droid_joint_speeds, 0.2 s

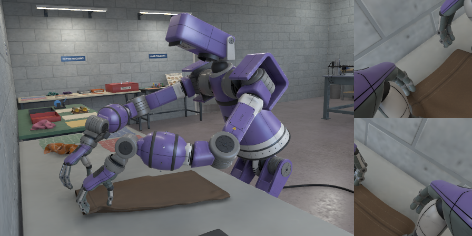R joints 97 24 -77 65 55 -51 40, 684 -71 851, -2 14 -99, 99 16 0, 52, tips 15 13 124, 21 80 125, 4 81 126, -13 82 122. L joints 76 21 -42 72 39 -63 20, 659 96 832, -3 -13 -99, -97 23 0, 52, tips 15 -13 124, 21 -80 125, 4 -80 125, -13 -81 122. Torso joints 409. Base. Camera 832 980 1257, -47 -87 -18, -88 48 -5

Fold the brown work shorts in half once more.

[-0.05, -0.07, 0.00, -0.14, -0.01, 0.08, -0.05, 0.46, 0.000, 0.000, 0.000, 0.000, 0.000, 0.000, 0.000, 0.000, 0.000, 0.000, 0.000, 0.000, 0.17, -0.18, -0.02, -0.31, 0.00, 0.03, -0.07, 0.46, 0.000, 0.000, 0.000, 0.000, 0.000, 0.000, 0.000, 0.000, 0.000, 0.000, 0.000, 0.000, 0.000, 0.000, 0.000, 0.00]
